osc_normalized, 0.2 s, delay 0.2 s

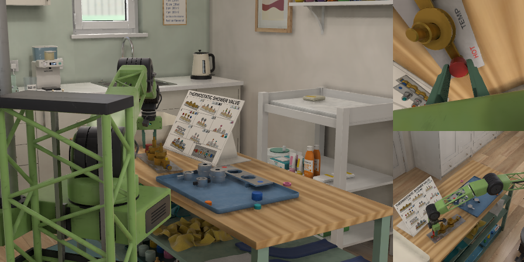R 1120 375 40, 0 0 -100, -49 87 0, 35. Base. Camera -1147 -697 628, 92 34 -20, 35 -94 0

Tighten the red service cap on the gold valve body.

[0.000, 0.000, 0.000, 0.000, 0.000, 0.021, 0.04, 0.000, 0.000, 0.000]
